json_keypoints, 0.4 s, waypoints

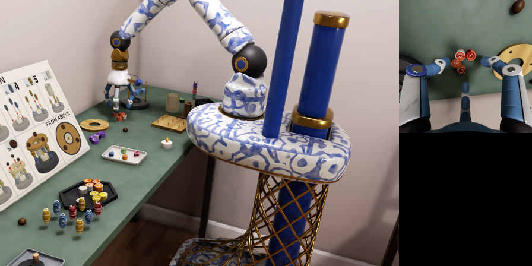R 550 -61 830, 0 0 -100, 66 75 0, 64, tips 0 -40 147, 35 20 147, -35 20 146. Base. Camera -180 1346 1405, 25 -89 -39, -95 -31 10
{"arm": {"points": [549.5, -61.0, 949.6, 522.0, -92.8, 829.6, 577.3, -29.2, 829.7], "thumb": [0.0, -40.5, 147.0], "index": [34.7, 19.8, 146.8], "middle": [-34.7, 19.8, 146.4]}, "base": [0.0, 0.0, 0.000]}

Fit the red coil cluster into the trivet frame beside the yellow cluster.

{"arm": {"points": [550.6, -60.4, 918.5, 522.9, -93.1, 798.7, 578.2, -29.4, 798.2], "thumb": [0.0, -40.6, 146.9], "index": [34.8, 19.9, 146.7], "middle": [-34.4, 20.4, 147.2]}, "base": [-0.1, 0.0, 0.000]}
